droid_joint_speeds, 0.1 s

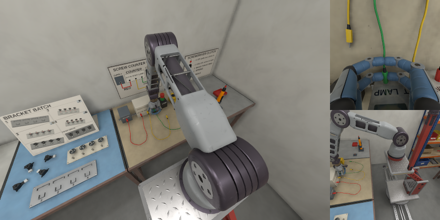R joints 5 68 88 0 26 -92, 776 -48 31, -3 0 -100, 4 100 0, 0, tips 19 -7 130, 18 4 130, -18 11 129, -18 -11 129. Torso joints 555. Base. Head -27 49. Camera 187 155 773, 59 -30 -75, -45 -89 0

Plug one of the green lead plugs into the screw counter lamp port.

[0.00, 0.02, -0.07, 0.00, 0.04, 0.00, 1.00, 0.000, 0.000, 0.000, 0.000, 0.000, 0.000, 0.000, 0.000, 0.000, 0.000, 0.000, 0.000, 0.000, 0.000, 0.000, 0.00, 0.00, 0.00]
